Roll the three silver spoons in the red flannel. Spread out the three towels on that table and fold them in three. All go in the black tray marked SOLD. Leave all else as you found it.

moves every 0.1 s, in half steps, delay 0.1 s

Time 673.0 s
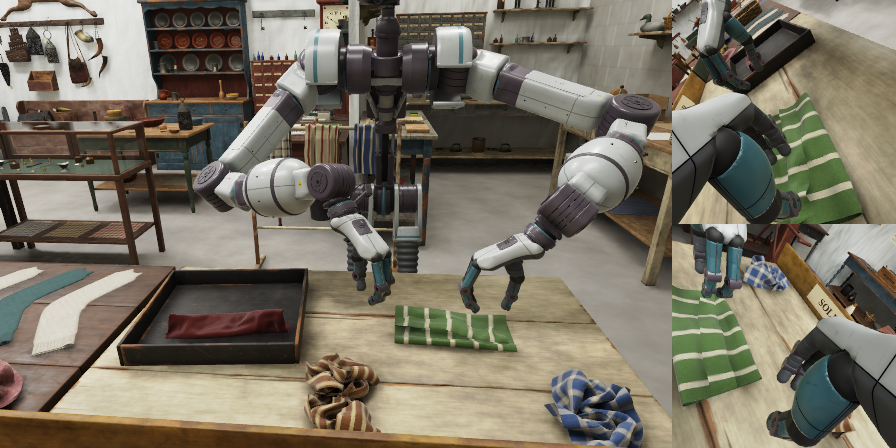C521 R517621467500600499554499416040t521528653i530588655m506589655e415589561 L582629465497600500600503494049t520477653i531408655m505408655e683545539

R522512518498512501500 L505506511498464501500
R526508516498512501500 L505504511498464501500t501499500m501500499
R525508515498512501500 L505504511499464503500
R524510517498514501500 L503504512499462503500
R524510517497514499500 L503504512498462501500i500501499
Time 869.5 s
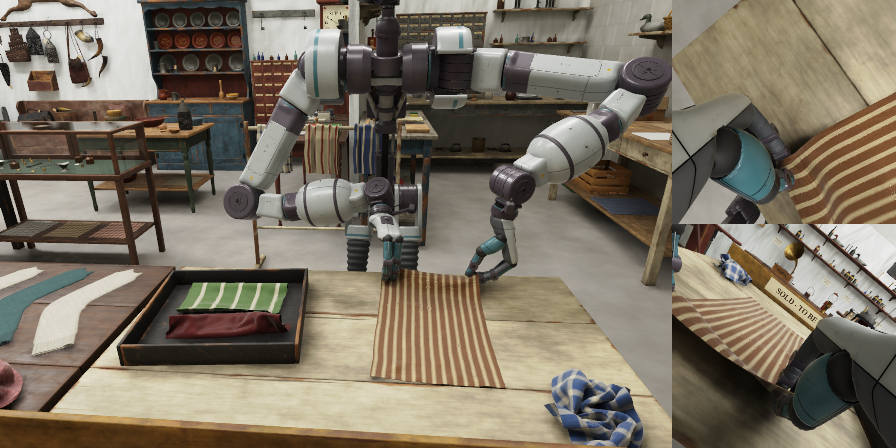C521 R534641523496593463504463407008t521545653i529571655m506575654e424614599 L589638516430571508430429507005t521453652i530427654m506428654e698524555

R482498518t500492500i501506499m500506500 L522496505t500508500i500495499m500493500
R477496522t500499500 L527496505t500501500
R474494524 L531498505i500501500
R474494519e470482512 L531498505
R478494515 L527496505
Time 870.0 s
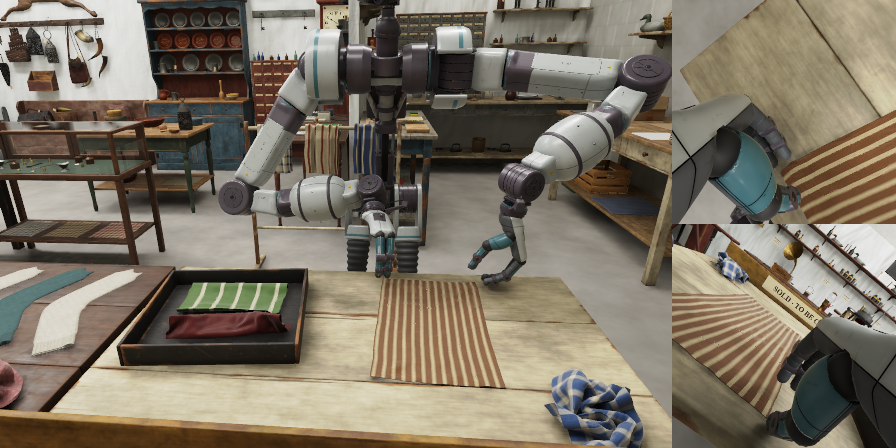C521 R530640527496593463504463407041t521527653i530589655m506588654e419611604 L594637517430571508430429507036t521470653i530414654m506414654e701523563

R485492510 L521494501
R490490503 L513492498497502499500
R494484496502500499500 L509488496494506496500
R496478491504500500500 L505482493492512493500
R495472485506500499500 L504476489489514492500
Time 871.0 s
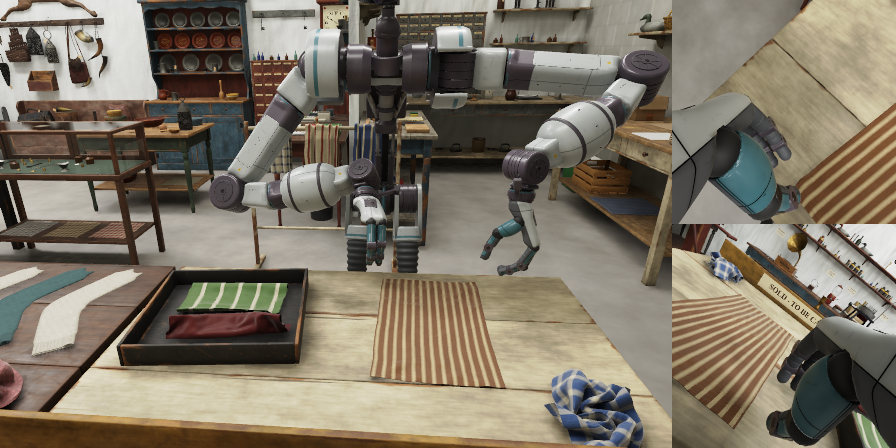C521 R524629525497595469505470405040t522528653i530588655m506588654e414607598 L601627513439579509427440533035t521470653i530414654m506414654e704520570

R495462476509500500500 L499466485480526487500
R497464475509500500500 L499468485481524489500
R497466479506500499500e505490464 L499472489484520490500
R498474483506500499500 L500478491487516491500
R497480486504500500500 L501482493488514493500
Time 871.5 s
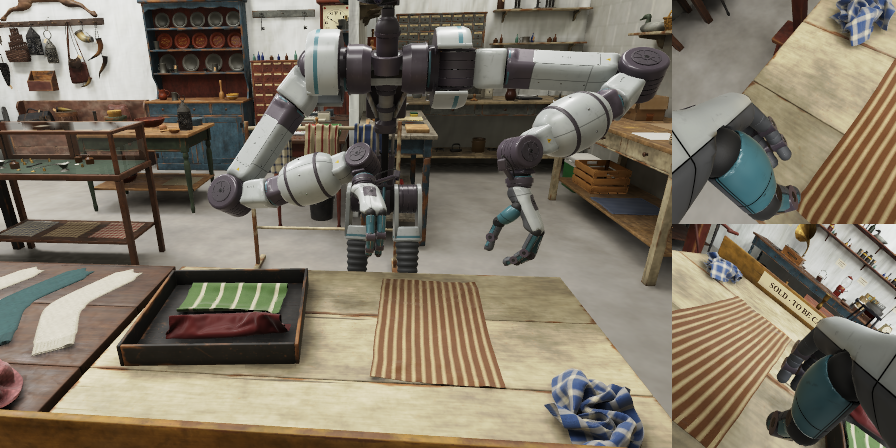C521 R523619519498597477505477403040t522528653i530588655m506588654e416605588 L602619509450587507431456558035t521470653i530414654m506414654e705518572

R498488492 L500490496
hold
hold
hold
R499502489502500499500t500497500i500502500m500503500 L495502489498506496500t500504500i500496500m500496500
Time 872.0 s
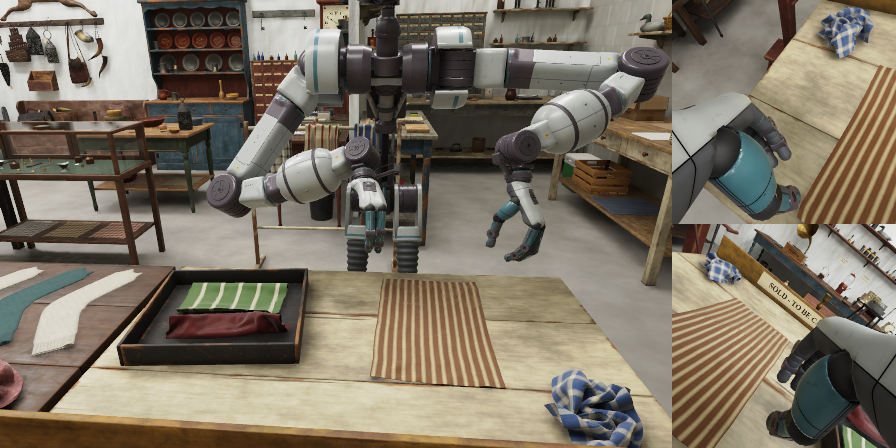C521 R522616517498598479505479402040t522528653i530588655m506588654e416604585 L602616508454588505434462565035t521470653i530414654m506414654e705518573

R499502476t500494500i500506500m500506500 L489502477495514494500t500507500i500493500m500493500
R501502466503500501500t500491500i500509500m500509500 L484502468492518493500t500510500i500490500m500490500
R501502462503500501500t500490500i500510500m500510500 L483500464491520491500t500511500i500489500m500489500
R501502457504500498500 L482500462490522489500t500509500i500492500
R501502455e505492473 L480500459490524489500i500495500m500495500
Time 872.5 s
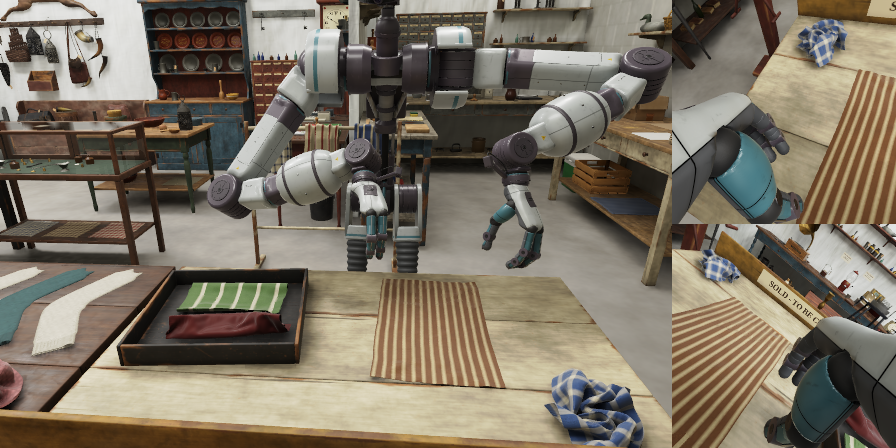C521 R522616510497598481505481402060t521518653i530598655m506598655e418604582 L599617501460592506442470576058t521481653i530403655m506402654e703518566

R501502453502500499500t500498500e506490471 L478502455490524489500e479494452
R501502451503502501500e510492471 L477500453488526488500
R501502448504502500500 L476500451488528488500
R502504450504500498500 L475504452488528488500
R502502450504500498500 L476502451488526488500
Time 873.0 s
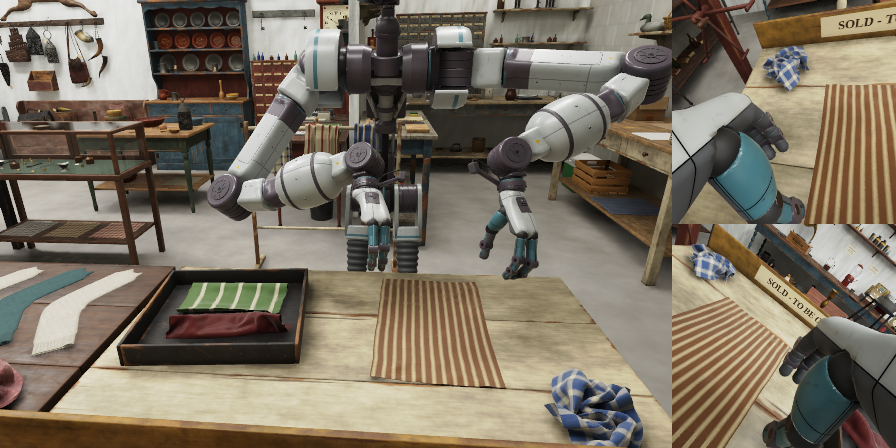C521 R523617496498599485504485401065t521515653i530600655m506601655e420602574 L593618489472596505461484590065t521485653i530399654m506399654e697517553

R501502448 L477500453489526487500
R501502451502500499500 L478502455490526489500e477492462
R502504454504500498500 L477504458493524490500e477490462
R503504456504500498500 L480504459493522490500e476494465
R502506459 L481506460496522491500e478494468
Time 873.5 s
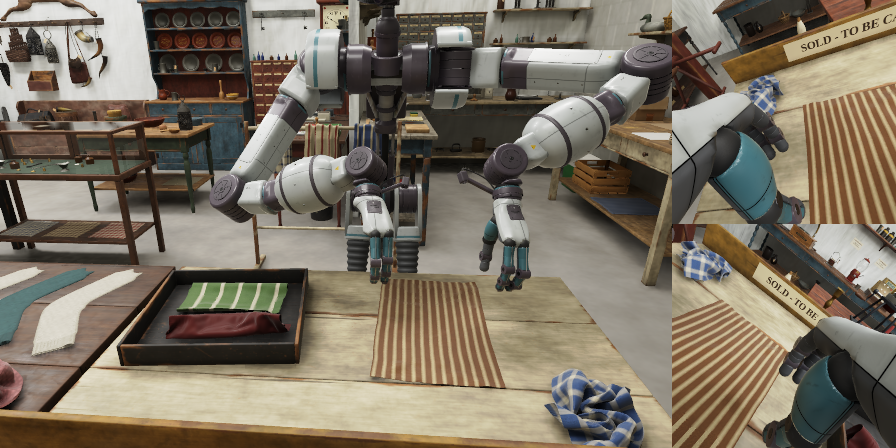C521 R523618483499599488504488401065t521515653i530600655m506601655e424601567 L587618476483599502482495598065t521485653i530399654m506399654e690516542

R502510463504500500500 L482508462497520493500e478494468
R502512463 L484512463497518493500
R503522465504500498500e510496484 L483522464498518492500
R502526463504500498500 L483526464499518494500
R502532463 L483532464499518494500
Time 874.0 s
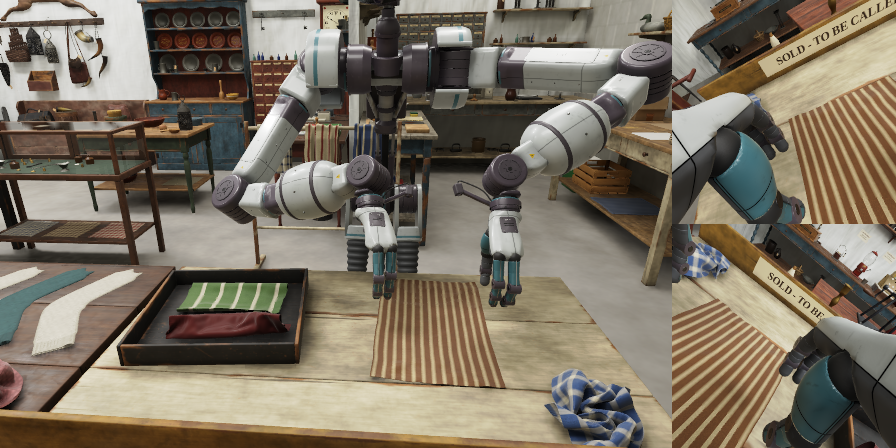C521 R524622473499600492504492400065t521515653i530600655m506601655e427600562 L582622466492600502501498600065t521485653i530399654m506399654e683515533

R506536466504500498500 L483538466499518494500
R505536469504500500500 L483538466497516495500
R504536467 L485538469497514495500
R504536471502500499500 L487536473497514495500e481530483
R504532476504500498500 L490532474498514496500e485528487
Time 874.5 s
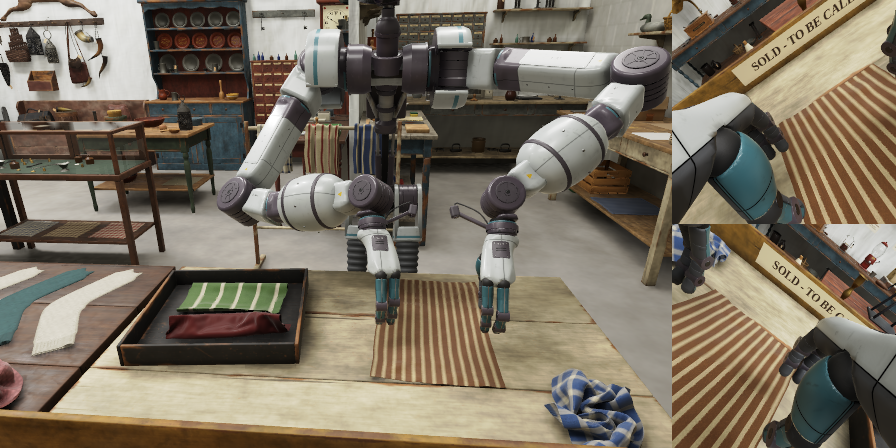C521 R525632464499600496504496400065t521515653i530600655m506601655e431601559 L578633457498600502516498599065t521485653i530399654m506399654e675518524

R501526479 L490528478498512496500
R501522484502500499500 L492522484498508496500
R500512491 L496512491499504498500
L498502496
hold
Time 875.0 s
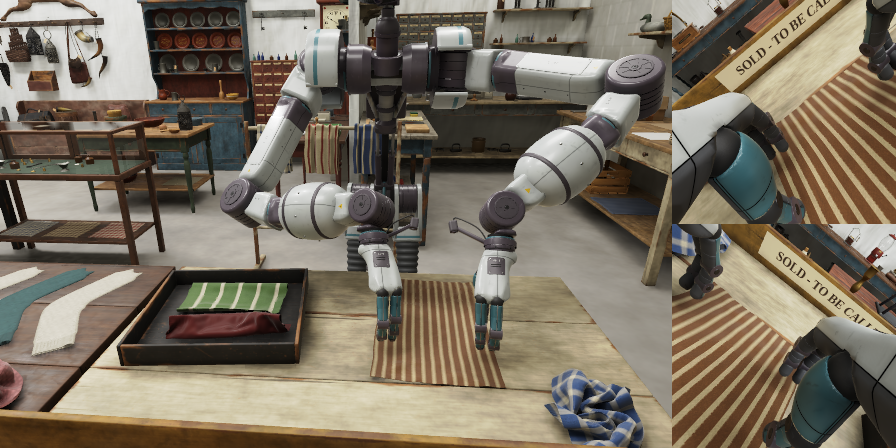C521 R525637460500600499504499400065t521515653i530600655m506601655e434601558 L576638453501600501524498597065t521485653i530399654m506399654e671522520

hold
hold
hold
R499506498 L500506500
R499512498 L500512500
R500516500 L500518500
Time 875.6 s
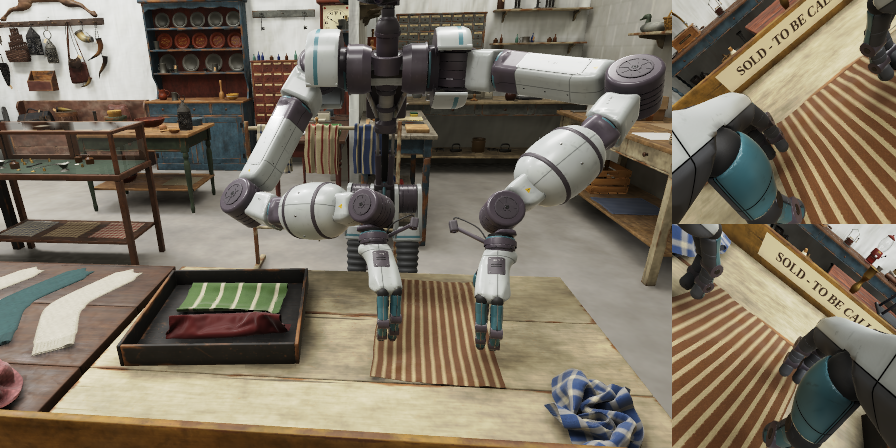C521 R525637460500600498504498400065t521515653i530600655m506601655e434601558 L576639453501600501524499597065t521485653i530399654m506399654e671522520

R500516500 L500518500
R499518498e499500503 L499520503
R499518498e498500501 L498518501498500501500
R499514498e499502503 L499516498
R500512500498500501500e500504504 L500514500
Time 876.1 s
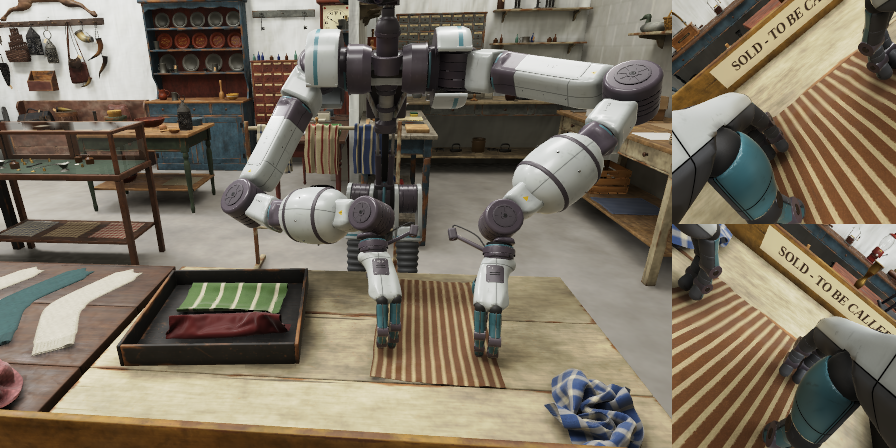C521 R525642459500600498504498400065t521515653i530600655m506601655e434602559 L576643453501600501524499597065t521485653i530399654m506399654e670526520

L500506500
R500502500
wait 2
Rt500502500i500498500m500498500 Lt500497500i500502500m500501500
Rt500505500i500495500m500495500 Lt500493500i500505500m500505500
hold
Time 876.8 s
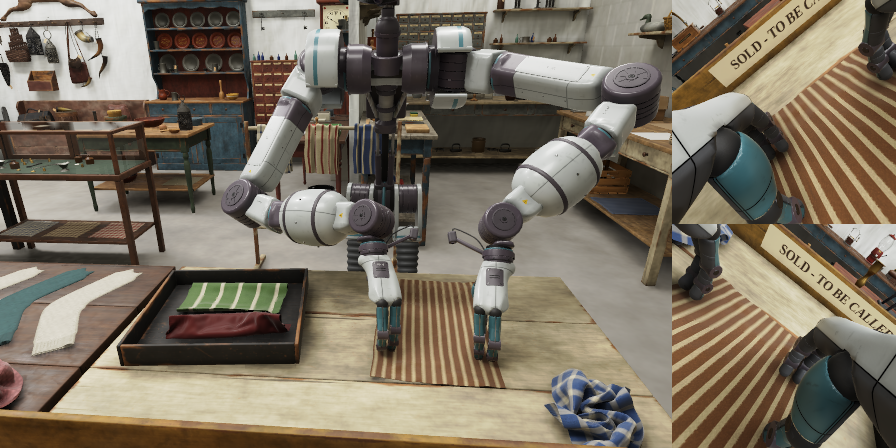C521 R525643459499600498504498400064t521516653i530600655m506600655e434602559 L576645453500600500524500597065t521484653i530399654m506399654e670527520

Rt500505500i500495500m500495500 Li500505500m500505500
Rt500504500i500494500m500495500 Lt500496500i500505500m500505500
Rt500504500i500494500m500495500 Lt500496500i500505500m500505500
Rt500504500i500494500m500495500 Li500505500m500505500
Rt500505500i500493500m500495500 Lt500496500i500505500m500505500
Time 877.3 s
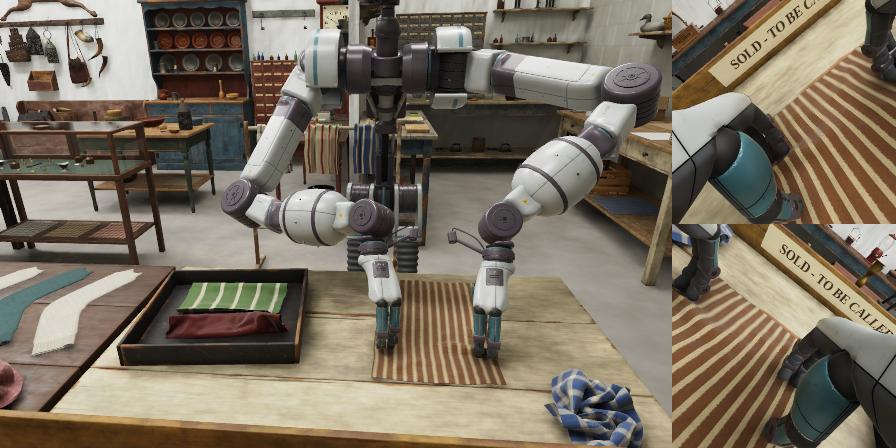C521 R525643459499600498504498400051t521520654i530591655m506592655e434602559 L576645453500600501524499597052t521479653i530406655m506407654e670527520

Rt500505500i500493500m500495500 Lt501496500i500505500m500504500
Rt500505500i500493500m500495500 Lt501495500i500505500m500504500
Rt500506500i500493500m500495500 Lt500495500i500505500m500504500
Rt500506500i500493500m500495500 Lt500495500i500505500m500504500
Rt500506500i500493500m500495500 Lt500494500i500505500m500504500
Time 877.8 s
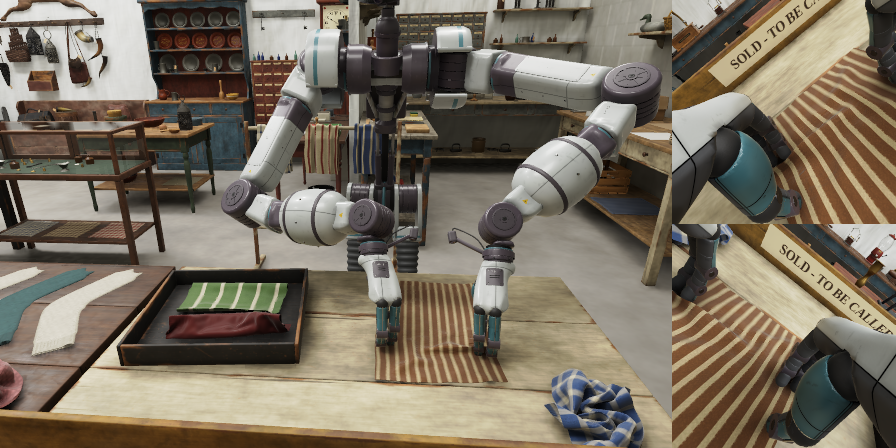C521 R525643459499600498504498400037t521526654i530581655m506585655e434602559 L576645453500600501524499597041t521475654i530413655m506413654e670527520

Rt500506500i500493500m500495500 Lt500494500i500505500m500504500
Rt500507500i500493500m500495500 Lt500494500i500505500m500504500
Rt500507500i500493500m500495500 Lt500494499i500505500m500504500
Rt500507499i500493499m500495500 Lt501494499i500505500m500504500
Rt500507499i500492499m500495500 Lt501494500i500505500m500504501
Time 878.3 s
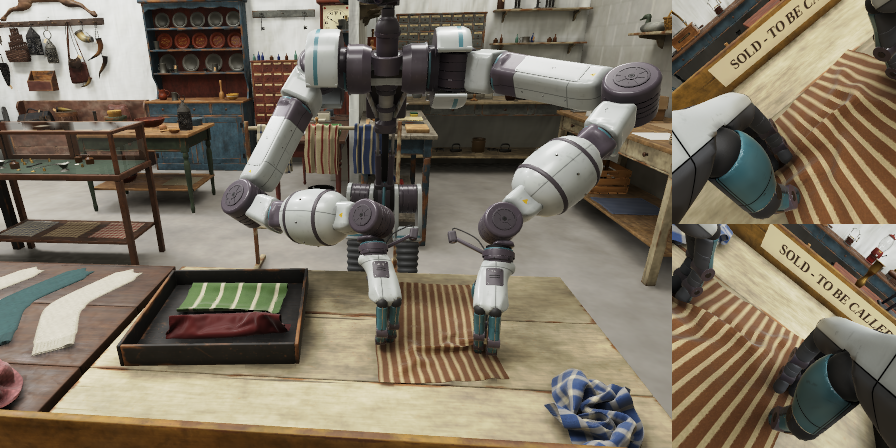C521 R525643459499600498504498400021t521534654i530572655m506578655e434602559 L576645453500600501524499597030t521469654i530419655m506419654e670527520

Rt500507500i500493500m500495500 Li500506500m500504500
Rt500505500i500495500m500495500 Lt500496500i500506500m500505500
Rt500505500i500496500m500495500 Lt500495500i500506500m500506500
Rt500506500m500495500 Lt500494500i500506500
Rt500506500m500494500 Lt500495500i500506500m500505500
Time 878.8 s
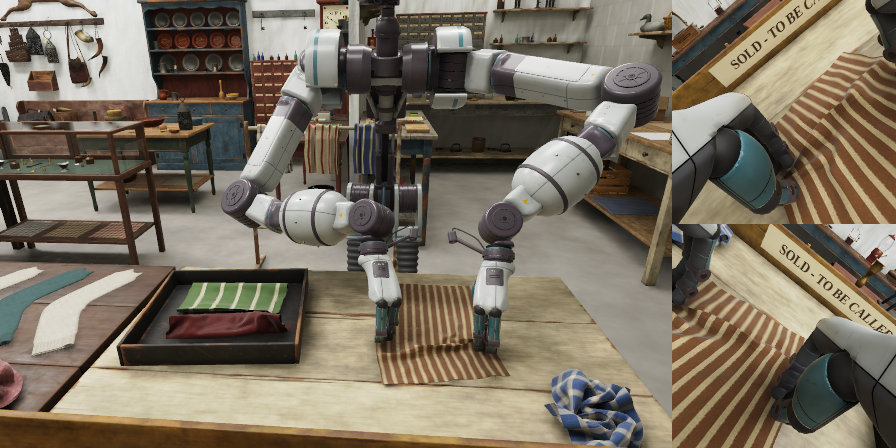C521 R525643459499600498504498400004t521542653i530562655m506570655e434602559 L576645453500600501524499597016t521463653i530427655m506426654e670527520

Rt500506500m500494500 Lt500494500i500507500m500506500
Rt500507500m500494500 Lt500494500i500507500
Rt500508499 Lt500494500i500507499m500506500
Rt500509499 Lt500493499m500506499
Rt501513496i499493497m500497498 Lt500496499i500505498m500501499
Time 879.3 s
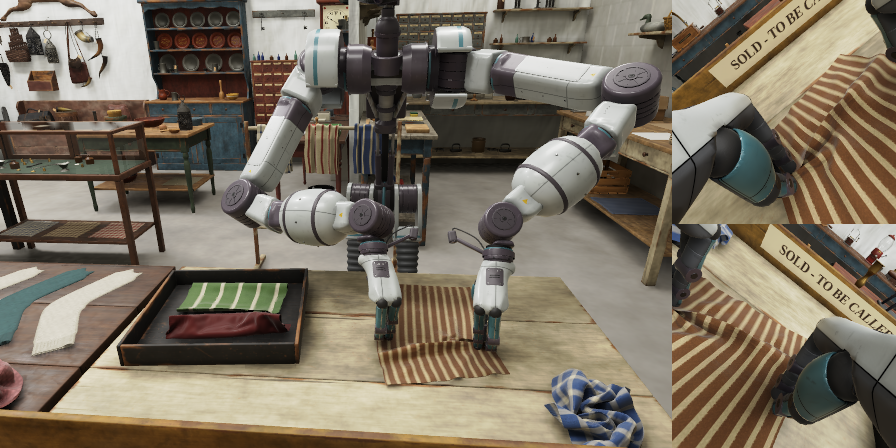C521 R525643459499600498504498400000t521547655i530562655m506562655e434602559 L576645453500600500524500597002t521456654i530434656m506434655e670527520

Rt503521493i499487495m501494497 Lt501487496i500510497m500504498
Rt504528488i499482492m501492495 Lt502478492i499516494m501507496
Rt504527489 Lt503472490i498519492m501509496
Ri500483493 Li498519492
hold
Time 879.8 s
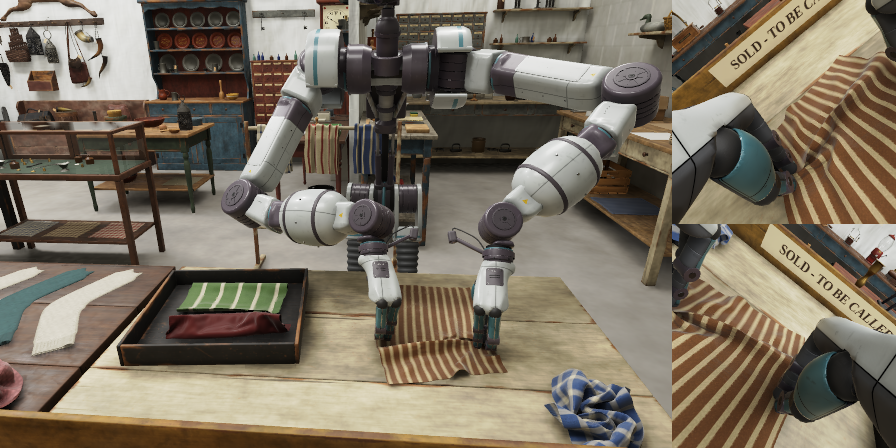C521 R525643459499600498504498400000t519551654i527562655m506559654e434602559 L576645453500600501524499597000t521455654i530437655m506436654e670527520

hold
hold
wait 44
R501492497
R501482497502500499500t504516493i502491496m500502499
R500476496t502490500i502512502m499522504
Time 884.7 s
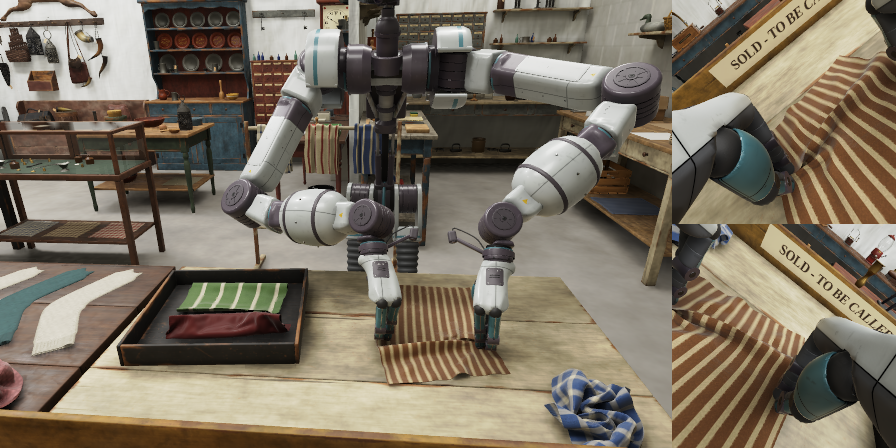C521 R525643459499600498504498400000t519550654i527562654m506559654e434602559 L576645453500600500524499597000t519454654i526436655m506436655e670527520

R500474496502500499500t502471500i501534501m499537502
R500476496t503471501i501535501m500529501
R500482496503500501500t501474500i501526499m501514498
R501492493t500488499i501513498m501509499
R502496490
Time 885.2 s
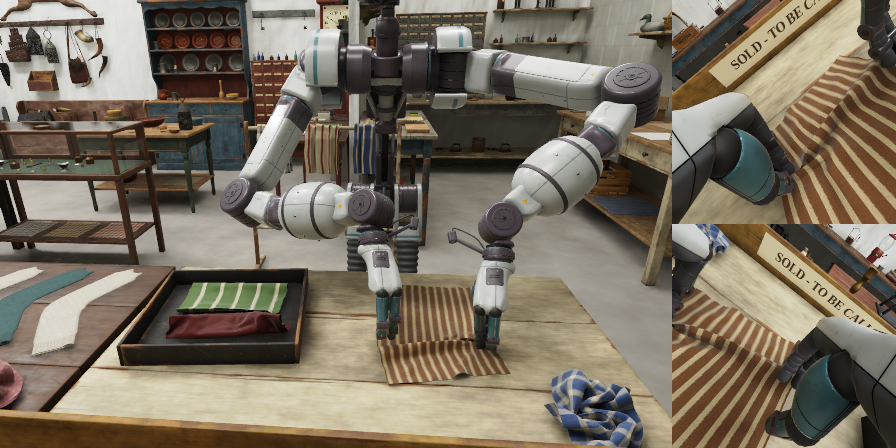C521 R525636459500600499504499400050t522522654i530594656m506592655e434601557 L576645453500600500524500597000t519454654i526436655m506436655e670527520

R501498488
R500498487
R502498486
R502498486
R500498487
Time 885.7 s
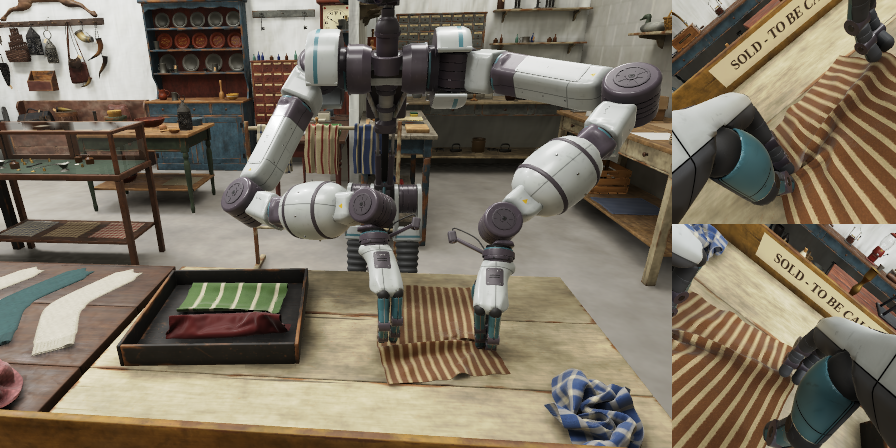C521 R525636456500600500504500400061t521517653i530599655m506599655e435600555 L576645453500600500524499597000t519454654i526436655m506436655e670527520

R500500487
hold
R500502496
R501502497
R501504497
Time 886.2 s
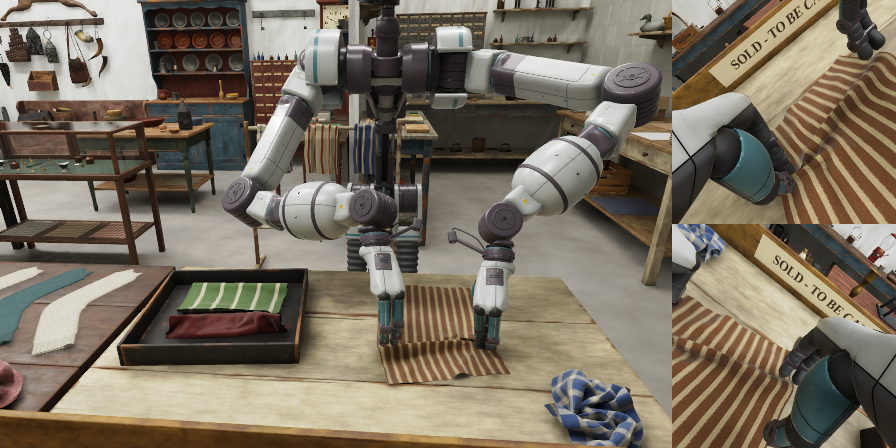C521 R525635453500600500504500400061t521517653i530599655m506599655e437599553 L576645453500600500524499597000t519454654i526436655m506436655e670527520

R499506498
R500508500e496496500
R500508500
R499508498
R500508500
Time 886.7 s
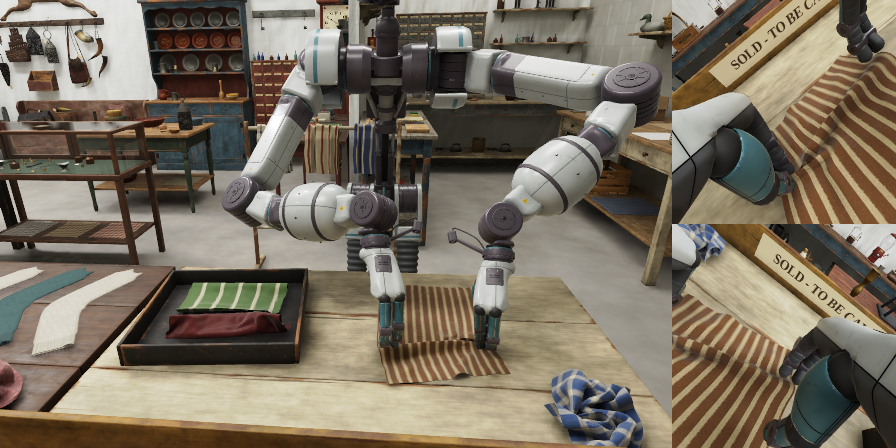C521 R525636453500600499504499400061t521517653i530599655m506599655e436599553 L576645453500600500524500597000t519454654i526436655m506436655e670526520

R500506500
hold
hold
hold
R502506499
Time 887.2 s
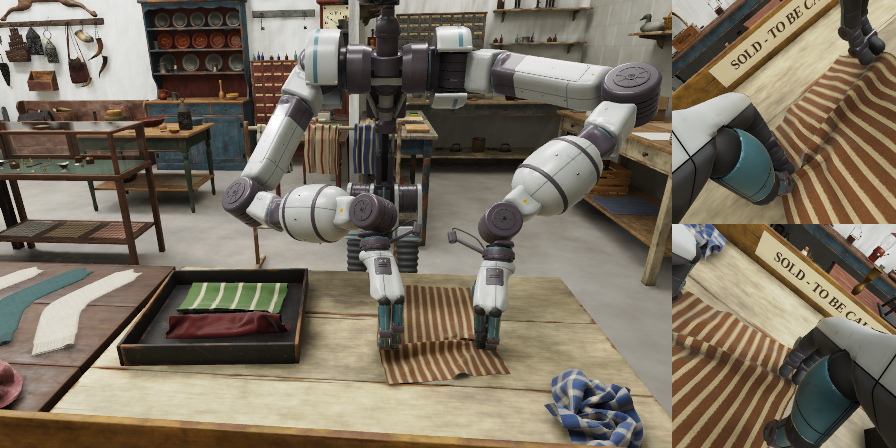C521 R525638453500600499504499400061t521517653i530599655m506599655e436599553 L576645453500600500524499597000t519454654i526436655m506436655e670527520

R502512499
R502516499
R502516499
R504518498
R504518498
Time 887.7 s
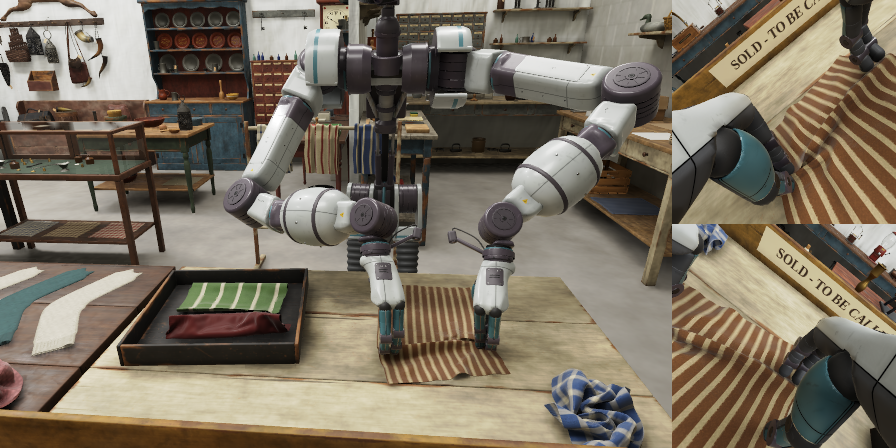C521 R526641453500600500504500400061t521517653i530599655m506599655e437600554 L576645453500600500524499597000t519454654i526436655m506436655e670527520

R501516497
R501512497
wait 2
Rm500501500
Rt500506500i500496500m500497500
R501504502t500507500i500495500m500495500
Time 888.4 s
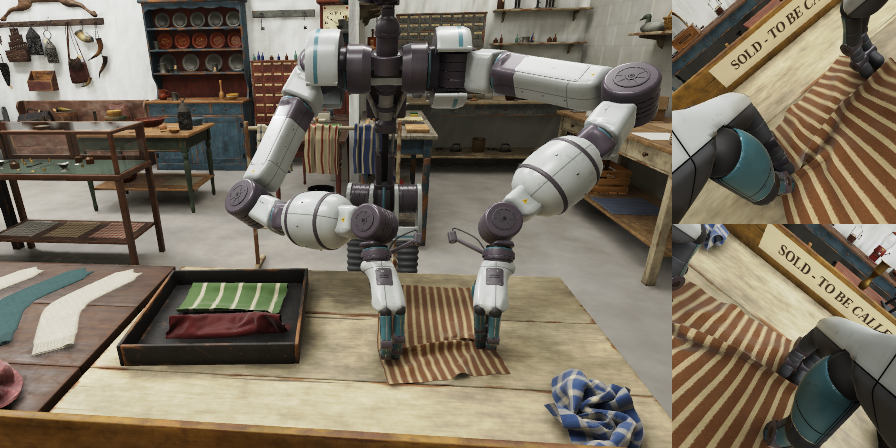C521 R526644452500600499503499400061t521517653i530599655m506598654e438601555 L576645453500600500524500597000t519454654i526436655m506436655e670527520

Rt500506500i500495500
Rt500504500i500494500m500495500
Rt500504500i500494500m500495500
Ri500494500m500495500
Rt500504500i500494500m500495500
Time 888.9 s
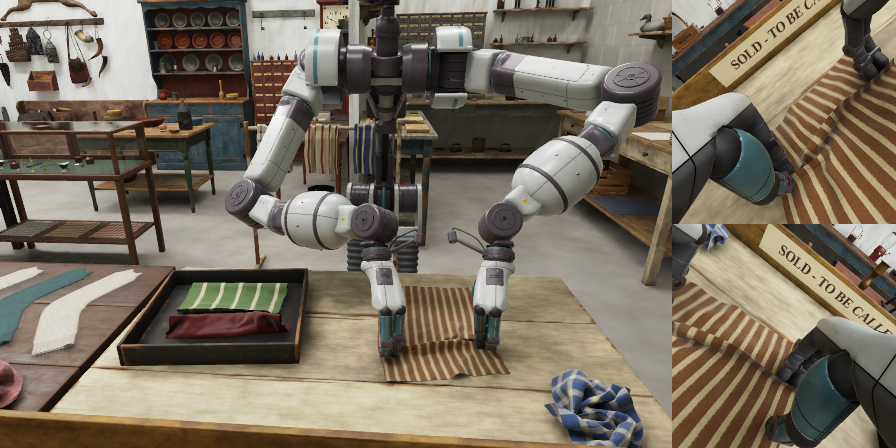C521 R526644452500600499504499400047t521524653i530591655m506591654e438601555 L576645453500600500524500597000t519454654i526436655m506436655e670527520

Rt500504500i500494500m500495500
Rt500504500i500494500m500495500
Rt500505500i500493500m500495500
Rt500505500i500493500m500495500
Rt500505500i500493500m500495500
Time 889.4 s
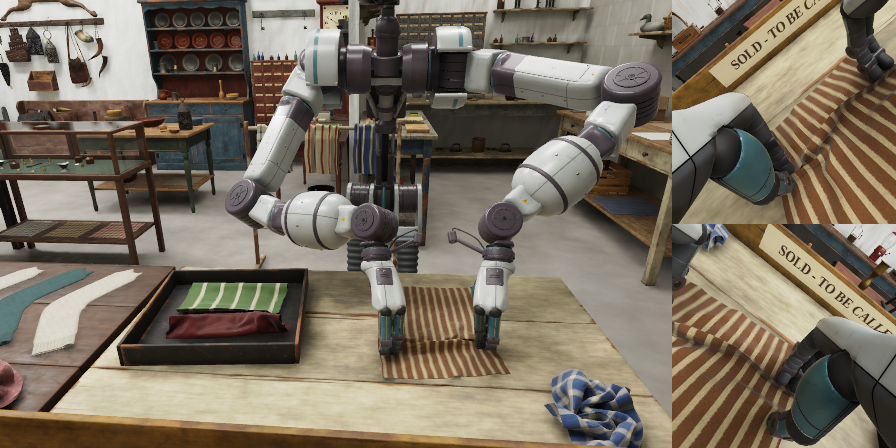C521 R526644452500600499504499400034t521529653i530583655m506583654e438601555 L576645453500600500524500597000t519454654i526436655m506436655e670527520

Rt500505500i500493499m500495500
Rt500505500i500493499m500495500
Rt500506500i500493500m500495500
Rt500506500m500495500
Rt500506500i500495500m500495500
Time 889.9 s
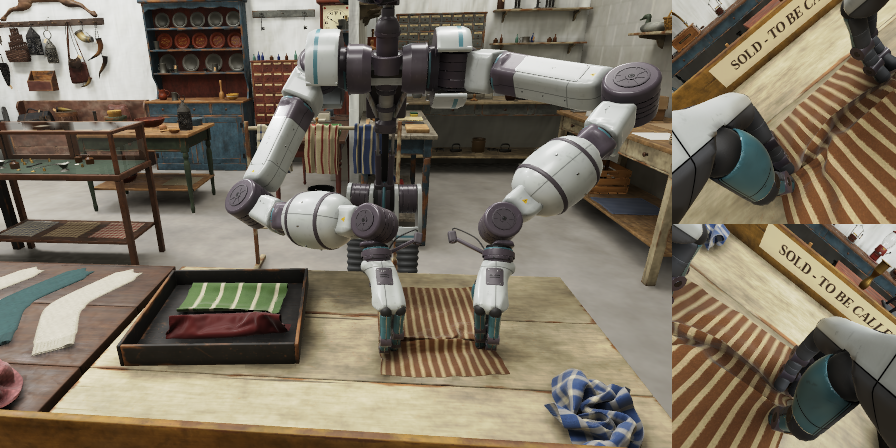C521 R526644453500600500504500400020t521535654i530573655m506576654e438601555 L576645453500600500524500597000t519454654i526436655m506436655e670527520

Rt500506500i500493500m500495500
Rt500507500m500495500
Rt500507500i500493500m500495500
Rt500507500i500493499m500495500
Rt500507500m500495500
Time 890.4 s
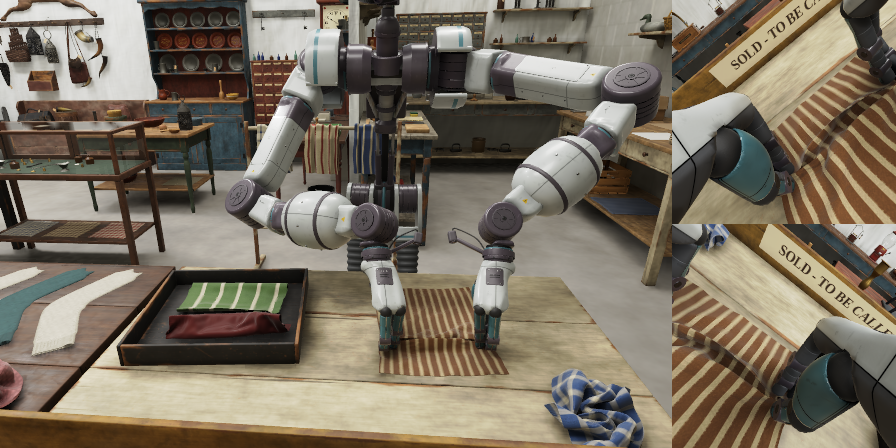C521 R526643453500600499504499400004t521543654i530566656m506569655e438601555 L576645453500600500524500597000t519454654i526436655m506436655e670527520

Rt500508499m500494500
Rt500503499m500494500
Rt500510497i500494498m500497498
Rt501519494i499488495m500495496
Rt502528490i499483493m500493495
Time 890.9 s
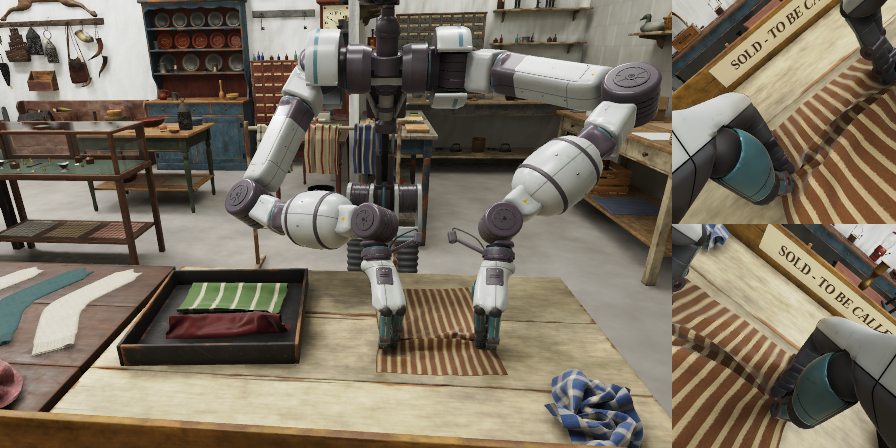C521 R526643452500600499504499400000t522544654i530564655m506564655e438601555 L576645453500600500524500597000t519454654i526436655m506436655e670527520

Rt502530489i498481492m500492496
hold
hold
R498508501
R497508504
hold
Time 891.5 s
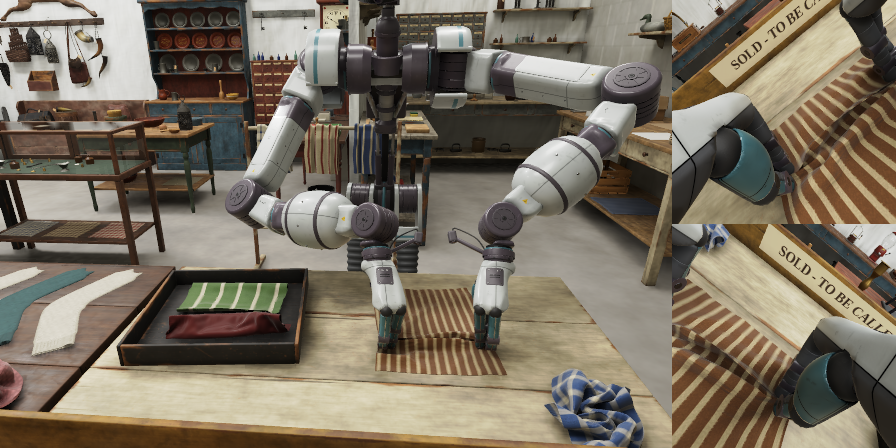C521 R526643453500600499504499400000t519546654i525565655m505563654e438601555 L576645453500600500524500597000t519454654i526436655m506436655e670527520

R497508504
hold
R497508504
R498508505
hold
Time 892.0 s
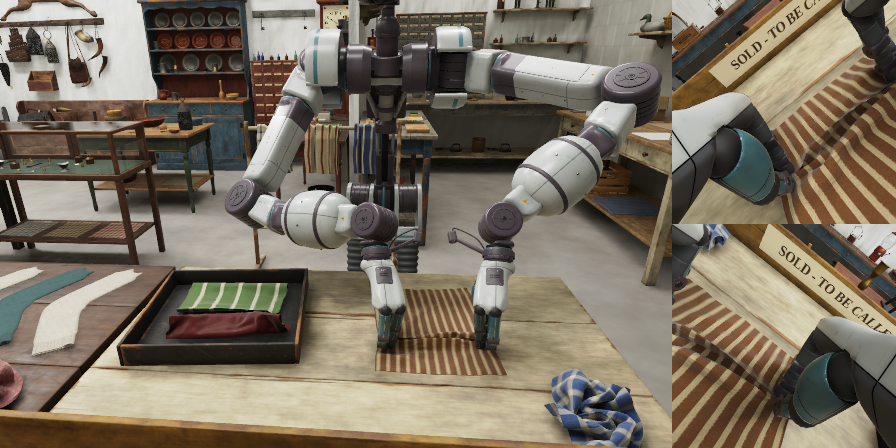C521 R526643453500600499504499400000t519546654i525565655m505563654e437601555 L576645453500600500524500597000t519454654i526436655m506436655e670527520

R500508504
R498508505
R499508507
R499508507
R499508507
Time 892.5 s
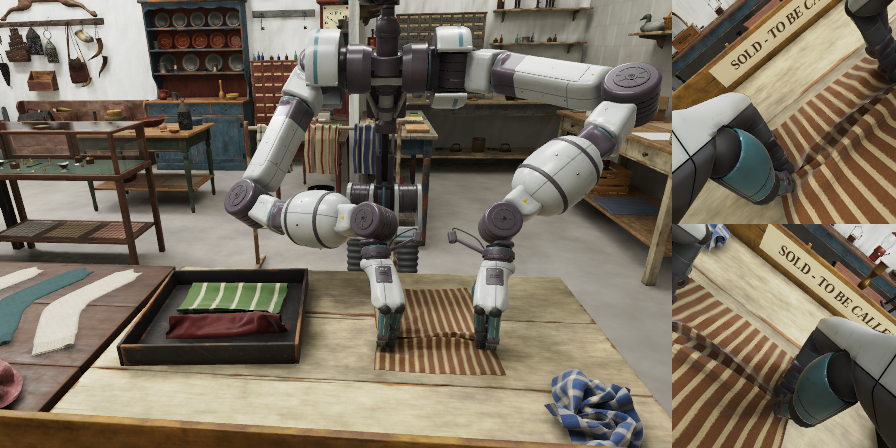C521 R526643454500600499504499400000t519546654i525565655m505563654e437602556 L576645453500600500524500597000t519454654i526436655m506436655e670527520

R499508507
R498508510
R497506512
R497506512
R496506511
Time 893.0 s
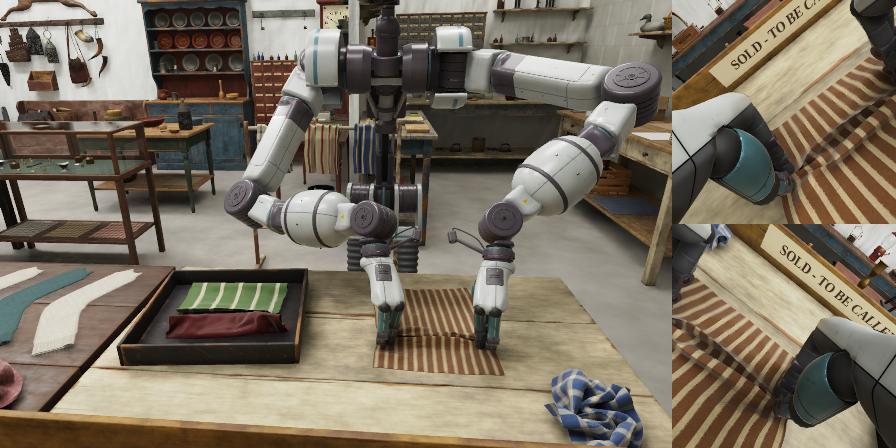C521 R526643456500600499504499400000t519546654i525565655m505563654e436602557 L576645453500600500524500597000t519454654i526436655m506436655e670527520

R498506510
R498506510
hold
R497506504
hold
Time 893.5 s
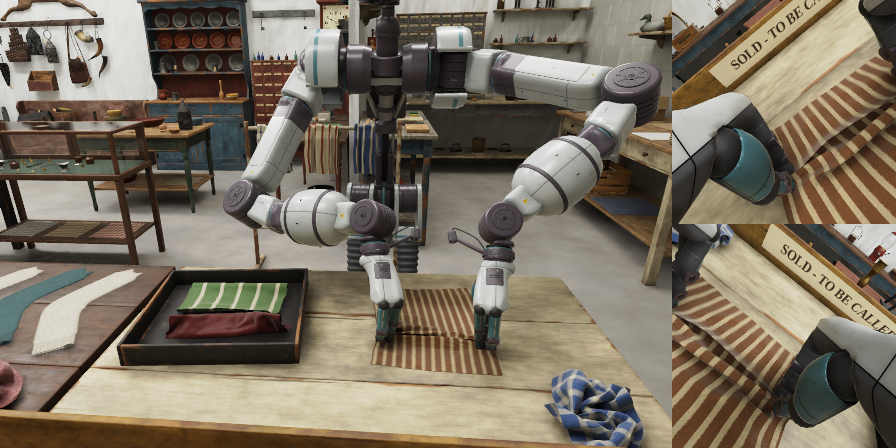C521 R526643458500600499504499400000t519546654i525565655m505563654e436603558 L576645453500600500524500597000t519454654i526436655m506436655e670527520

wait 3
R498496501 L500496500
R498486501e494492492 L500484500
R500474500 L500472500
R501464502 L501466502498500501500
R500460504 L500462504e510474506
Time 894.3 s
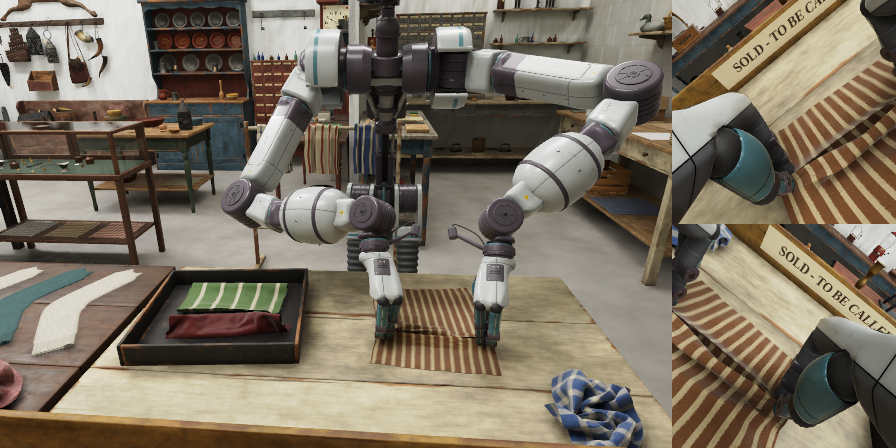C521 R525641459500600499503499400000t519547654i525565655m505563654e434601557 L576642453500600500524499597000t519454654i526436655m506436655e671525521

R500460504 L500458504
R500454504 L497452504
R499448507 L499448507
R498438510e493480481 L501436511e515462513
R498430514e492476479 L498428514e516458514
